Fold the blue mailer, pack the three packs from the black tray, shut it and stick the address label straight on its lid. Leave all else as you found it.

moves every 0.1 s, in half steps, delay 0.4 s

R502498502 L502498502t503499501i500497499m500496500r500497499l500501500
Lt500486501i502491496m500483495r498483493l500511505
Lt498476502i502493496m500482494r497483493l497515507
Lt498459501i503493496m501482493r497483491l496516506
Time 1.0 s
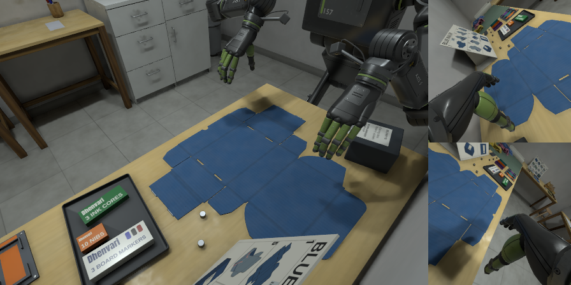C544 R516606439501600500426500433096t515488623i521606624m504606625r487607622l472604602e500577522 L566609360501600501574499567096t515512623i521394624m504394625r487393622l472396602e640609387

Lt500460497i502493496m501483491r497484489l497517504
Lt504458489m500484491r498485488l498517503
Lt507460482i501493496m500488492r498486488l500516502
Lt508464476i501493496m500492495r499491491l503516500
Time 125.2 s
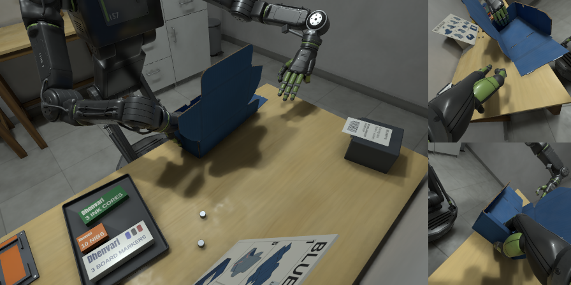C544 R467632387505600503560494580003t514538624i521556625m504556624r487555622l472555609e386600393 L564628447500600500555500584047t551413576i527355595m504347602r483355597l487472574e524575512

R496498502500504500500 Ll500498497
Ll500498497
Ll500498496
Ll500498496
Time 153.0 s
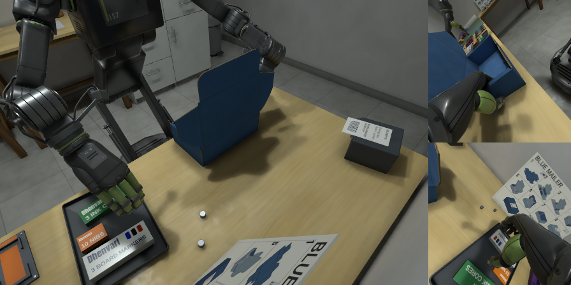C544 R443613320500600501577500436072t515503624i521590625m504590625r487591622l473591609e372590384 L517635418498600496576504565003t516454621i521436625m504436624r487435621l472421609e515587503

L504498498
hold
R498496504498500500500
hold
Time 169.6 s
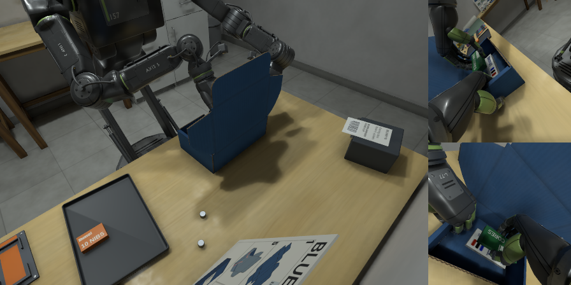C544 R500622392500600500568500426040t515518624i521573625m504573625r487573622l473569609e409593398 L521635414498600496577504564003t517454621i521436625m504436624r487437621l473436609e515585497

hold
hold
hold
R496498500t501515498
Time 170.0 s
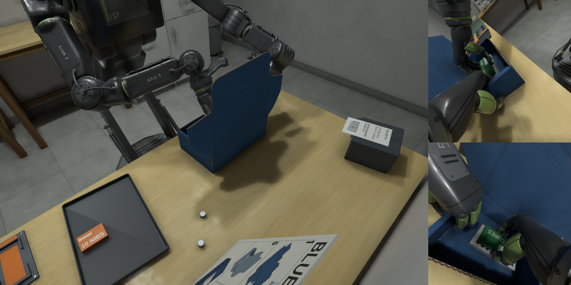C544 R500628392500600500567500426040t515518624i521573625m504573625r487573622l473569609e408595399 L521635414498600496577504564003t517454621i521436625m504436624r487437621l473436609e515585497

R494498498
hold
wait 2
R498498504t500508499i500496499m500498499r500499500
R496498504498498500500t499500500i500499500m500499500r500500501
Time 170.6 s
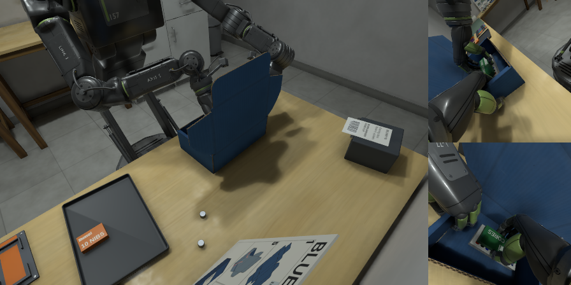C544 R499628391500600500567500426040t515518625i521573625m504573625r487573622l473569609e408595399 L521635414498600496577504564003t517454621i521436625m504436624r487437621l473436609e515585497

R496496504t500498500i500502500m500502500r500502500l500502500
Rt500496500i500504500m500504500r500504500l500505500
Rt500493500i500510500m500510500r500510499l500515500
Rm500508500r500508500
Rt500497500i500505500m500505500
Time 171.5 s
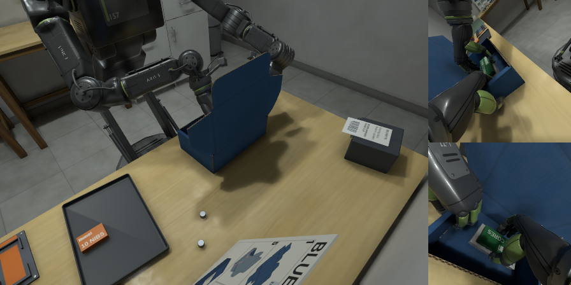C544 R499628392500600499568500426058t515510625i521583626m504582625r487582622l473584609e407595399 L521635414498600496577504564003t517454621i521436625m504436624r487437621l473437609e515585497

R471404488e500468468
R447420469
R419448444502502500500
R398472427
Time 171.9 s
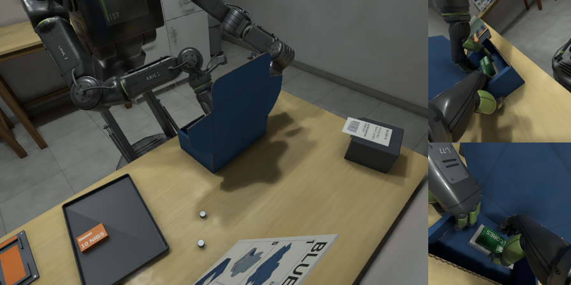C544 R498619392501600500568500426057t515511625i521582626m504582625r487583622l472585609e408593397 L521635414498600496577504564003t516454621i521436625m504436624r487437621l473437609e515585497

R386488418500502502500
R386494416500502502500e388494464
R392498416500502500500e387488470
R396500413500502500500e391484480
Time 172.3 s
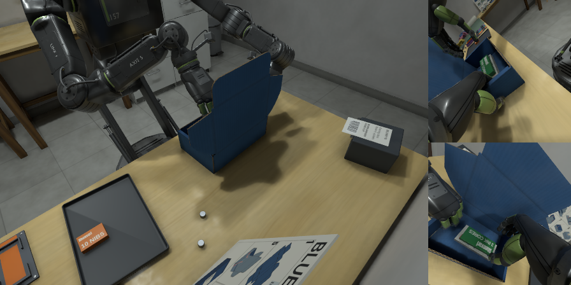C544 R486607383501600500567500426057t515511625i521582626m504582625r487583622l472585609e396590388 L521635414498600496577504564003t516454621i521436625m504436624r487437621l473437609e515585497

R398506409500502500500e396480489
R405508403500502500500e406476493
R413514399500502500500e422476496
R417518394500502500500e436476499
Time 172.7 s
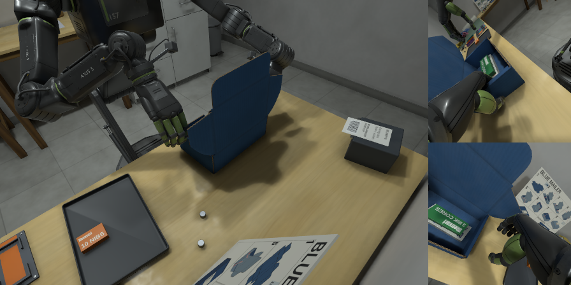C544 R459607362500600500566500425057t515511625i521582626m504582625r487583622l472585609e372588382 L521635414498600496577504564003t516454621i521436625m504436624r487437621l473437609e515585497

R421520392500502500500e452478500
R425520392e466480500
R425522394498502500500
R429520400
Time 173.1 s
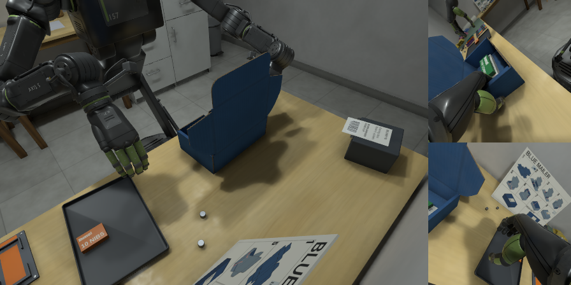C544 R442609343500600501565500424057t515511625i521582626m504582625r487583622l473585609e354582381 L520635414498600496577504564003t516454621i521436625m504436624r487437621l473437609e515585497

R455510440500502500500
R485500481
hold
hold
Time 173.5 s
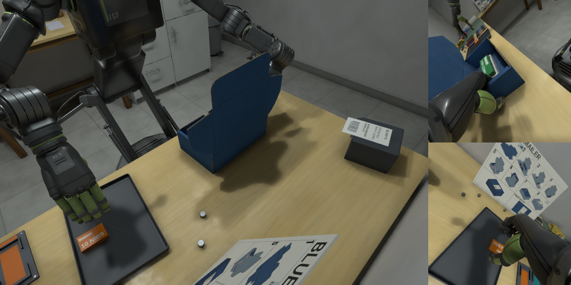C544 R423615316500600501564500423057t515511625i521582626m504582625r487583622l472585609e348578380 L520635414498600496577504564003t516454621i521436625m504436624r487437621l473437609e515585497

hold
hold
R502498504
R504496506
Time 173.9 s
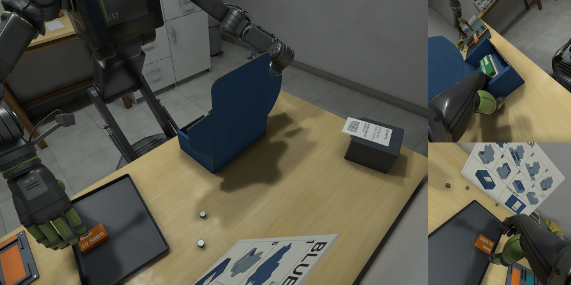C544 R422615313500600501564500423057t515511625i521582626m504582625r487583622l472585609e348578380 L520635414498600496577504564003t516454621i521436625m504436624r487437621l473437609e515585497

R504496506
hold
hold
R504526502498502500500
R508554504498504500500
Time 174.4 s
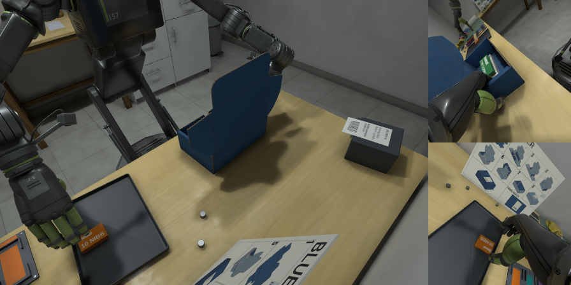C544 R422615314500600501564500423057t515511625i521582626m504582625r487583622l472585609e349578380 L520635414498600496577504564003t516454621i521436625m504436624r487437621l473437609e515585497

R506562504498504500500
R502552502
R502546504
R502540504
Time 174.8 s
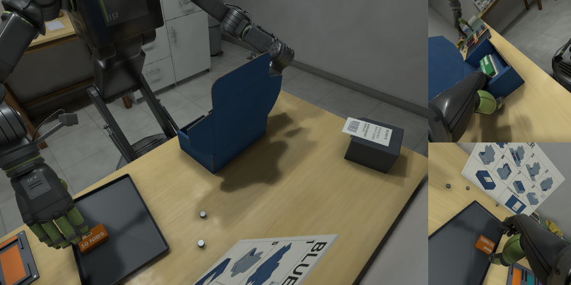C544 R423621314500600500563500422057t515511625i521582626m504582625r487583622l472585609e349581381 L520635414498600496577504564003t516454621i521436625m504436624r487437621l473437609e515585497

R500524502
hold
hold
hold
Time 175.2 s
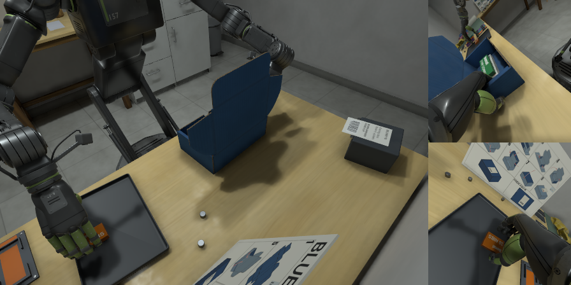C544 R423632314500600500562499421057t515511625i521582626m504582625r487583622l472585609e351585383 L520635414498600496577504564003t516454621i521436625m504436624r487437621l473437609e515585497

hold
hold
R498494502
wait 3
R502498504t500505500i500495500m500495500r500495500l500495500
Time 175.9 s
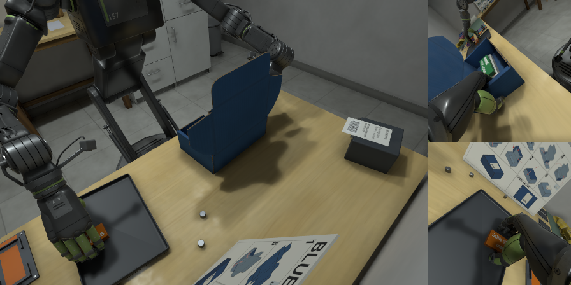C544 R423633314500600499562499421057t515511625i521582626m504582625r487583622l472585609e351585383 L520635414498600496577504564003t516454621i521436625m504436624r487437621l473437609e515585497

R502498504502500502500
R502498504i500495500m500495500r500495500
Rt500504500i500495500m500495500r500495500l500496500
R500498504t500504500i500495500m500495500r500494500l500495500
Rt500504500i500494500m500495500r500494500
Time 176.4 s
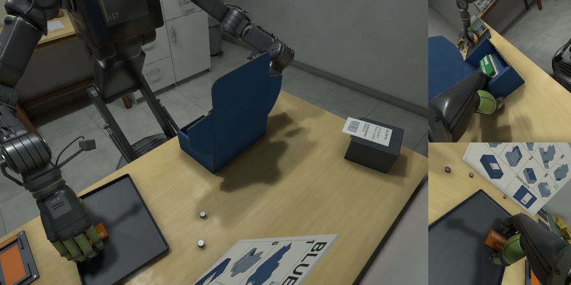C544 R423633314500600500562500421050t515514625i521579626m504579625r487580622l473581609e351585383 L520635414498600496577504564003t516454621i521436625m504436624r487437621l473437609e515585497

Rt500505500i500494500m500495500r500494500l500495500
Rt500505500i500494500m500495500r500494500l500495500
Rt500500499i500499500m500494500r500494500l500495500
Rt500505499i500497499m500499499r500499499l500494500
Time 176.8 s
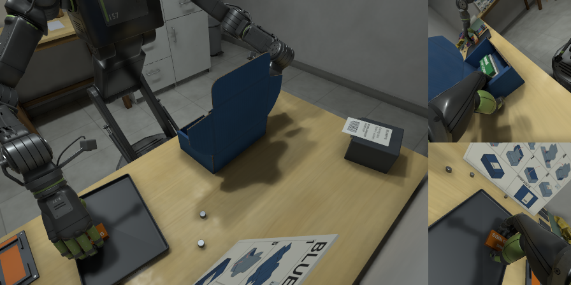C544 R424633314500600500562501421040t515518625i521573626m504573625r487573622l473576609e351585383 L520635414498600496577504564003t516454621i521436625m504436624r487437621l473437609e515585497

Rt500512498i500495499r501498499
Rt500518497i500493498m501499499
Rt500517497i500492498m501497499r501499500
Rt500516497i499491498m500496499l500499500
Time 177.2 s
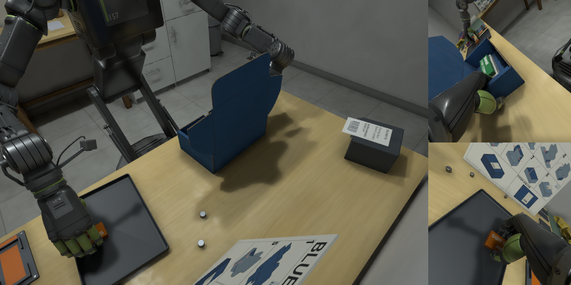C544 R423633314500600500562501421037t516517625i521570626m504569626r487568622l472570609e351585383 L520635414498600496577504564003t516454621i521436625m504436624r487437621l473437609e515585497

Rr500498499
hold
R500492502
R498462504
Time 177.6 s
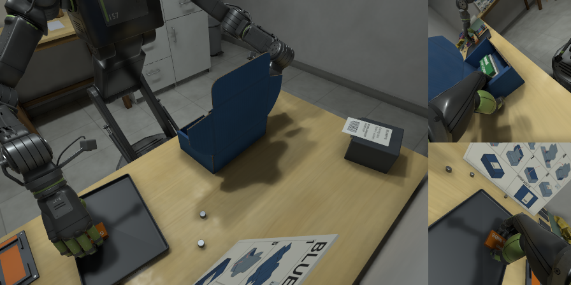C544 R423633314500600500562501421035t515520624i521570625m504570625r488570622l473567609e351585383 L520635414498600496577504564003t516454621i521436625m504436624r487437621l473437609e515585497

R498428506498500498500
R505418518
R520426537
R545440564500498500500
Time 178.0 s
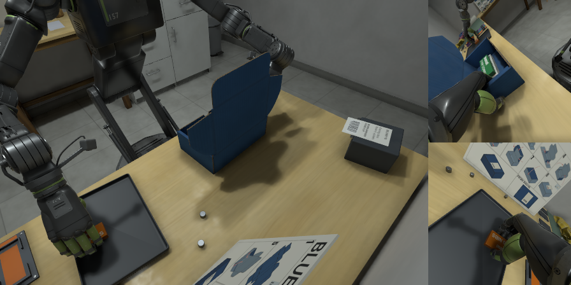C544 R423631314500600500562501421035t515520624i521570625m503570625r487570621l472567609e351584383 L520635414498600496577504564003t516454621i521436625m504436624r487437621l473437609e515585497

R564452589500496500500
R573464604 Lt501472483l500501500
R577470606500498502500
R577472604500496502500
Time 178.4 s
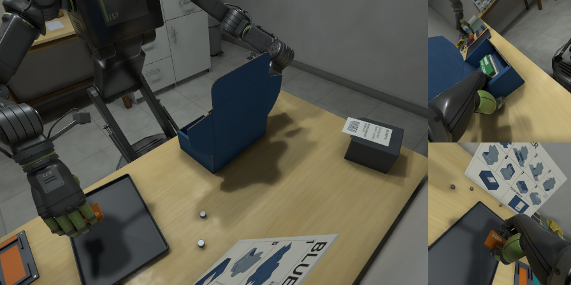C544 R430614324501600499563499422035t515520624i521570625m503570625r487570621l472567609e349581381 L520635414498600496577504564003t516454621i521436625m504436624r487437621l473437609e515585497

R579476602e566514495
R585480598500496500500
R589482595
R594486591502496500500
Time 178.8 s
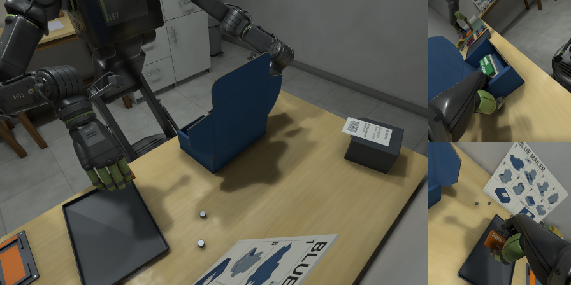C544 R444609344500600499564499423035t515520624i521570625m503570625r487570621l472567609e358585381 L520635414498600496577504564003t516454621i521436625m504436624r487437621l473437609e515585497

R598492587502494500500
R600494585
R600496581500496500500
R598502577
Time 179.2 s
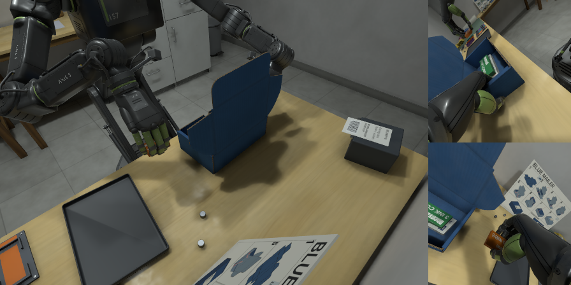C544 R463605364500600499566500425035t515520624i521570625m503570625r487570621l472567609e377588382 L521635414498600496577504564003t516454621i521436625m504436624r487437621l473437609e515585497

R592512573500496498500
R570538550
R543562526e523512525
R520564509
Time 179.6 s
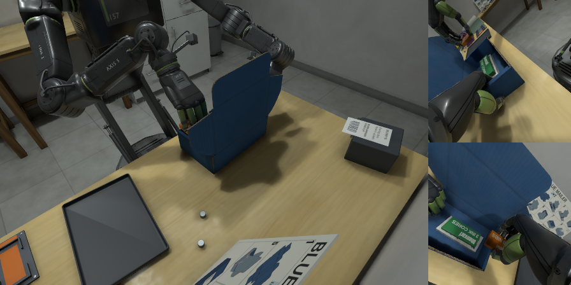C544 R488606384500600500568500427035t515520624i521570625m503570625r487570621l472567609e400589389 L521635414498600496577504564003t516454621i521436625m504436624r487437621l473437609e515585497

R504550500
R498542498t499515497i500491498m501496499r500499500
R496536498
R498520500
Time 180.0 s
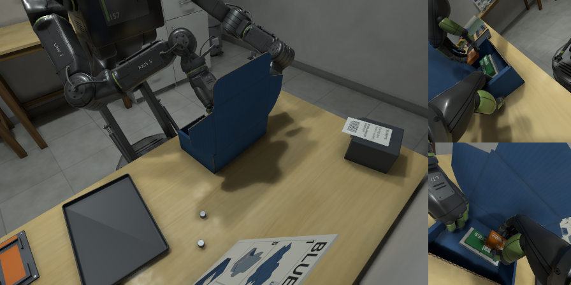C544 R497618389500600500569500428035t515520624i521570625m503570625r487570621l472567609e407591395 L521635414498600496577504564003t516454621i521436625m504436624r487437621l473438609e515584497

R498506502498500500500
hold
hold
hold
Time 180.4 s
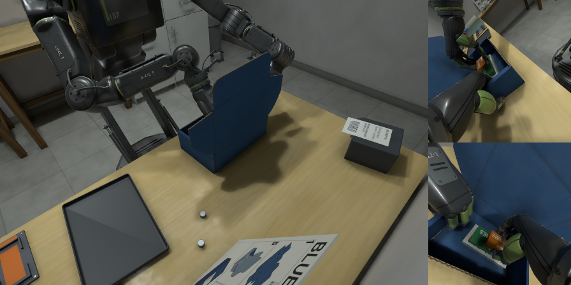C544 R497624389501600500569500428035t515520624i521570625m504570625r487570622l472567609e406594396 L521635414498600496577504564003t516454621i521436625m504436624r487437621l473438609e515584497

hold
R496498498
hold
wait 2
R496496500502500500500t500508499i500496499m500498499r500499500
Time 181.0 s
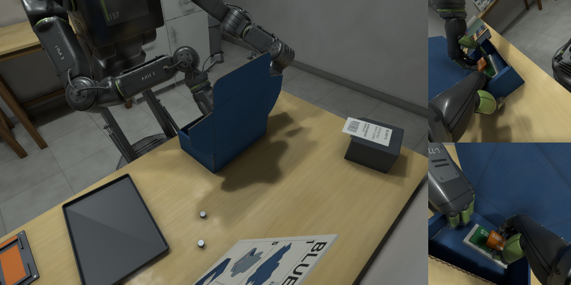C544 R497624389500600499569499428035t515520624i521570625m504570625r487570622l472567609e406594396 L521635414498600496577504564003t516454621i521436625m504436624r487437621l473438609e515584497

Rt499500500i500499500m500499500r500499500
R498496500t500498500i500502500m500502500r500502500l500502500
Rt500496500i500504500m500504500r500505500l500505500
Rt500493500i500510500m500509500r500511500l500513500
